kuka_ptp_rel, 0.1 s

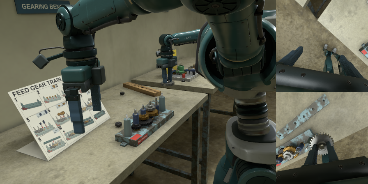R joints 93 84 -96 124 -91 88 -108, 343 -358 179, 0 0 -100, -52 -85 0, 27. L joints -11 118 14 114 -65 80 -141, 370 380 290, 0 0 -100, 19 -98 0, 110. Torso joints 485. Base. Camera 97 792 492, 32 -90 -30, -94 -32 -6

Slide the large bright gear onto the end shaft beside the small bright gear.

R: PTP_REL {A1 0.18, A2 -3.70, A3 -0.36, A4 0.17, A5 0.25, A6 -0.64, A7 -0.23}
R: GRIP(0.3)
L: PTP_REL {A1 -0.07, A2 0.07, A3 0.07, A4 -0.06, A5 0.07, A6 0.01, A7 -0.02}
